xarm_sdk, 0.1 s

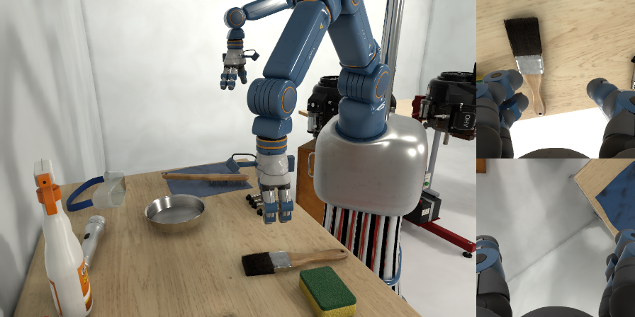R 486 87 275, 0 0 -100, 0 100 0, 115, tips 0 -72 116, 15 70 117, -15 70 117. L 138 654 117, 0 0 -100, 56 -83 0, 63, tips 0 44 115, 15 -42 117, -15 -42 117. Camera -77 1245 450, 41 -84 -35, -90 -43 -2
right.set_servo_cartesian([486.0, 87.4, 274.7, 180.0, 0.0, -180.0])
right.set_gripper_position(850)
right.move_thumb(0.0, -71.6, 115.8)
right.move_index(15.3, 70.4, 117.4)
right.move_middle(-15.3, 70.4, 117.4)
left.set_servo_cartesian([137.6, 653.8, 116.6, 179.8, 0.1, 34.0])
left.set_gripper_position(471)
left.move_thumb(0.0, 43.9, 115.2)
left.move_index(15.1, -42.1, 117.1)
left.move_middle(-15.3, -42.2, 117.1)

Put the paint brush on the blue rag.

right.set_servo_cartesian([486.2, 87.2, 274.7, 180.0, 0.0, -180.0])
left.set_servo_cartesian([121.5, 670.3, 114.8, 180.0, 0.1, 34.7])
left.set_gripper_position(475)
left.move_thumb(0.0, 44.2, 115.2)
left.move_index(15.1, -42.4, 117.1)
left.move_middle(-15.3, -42.5, 117.1)
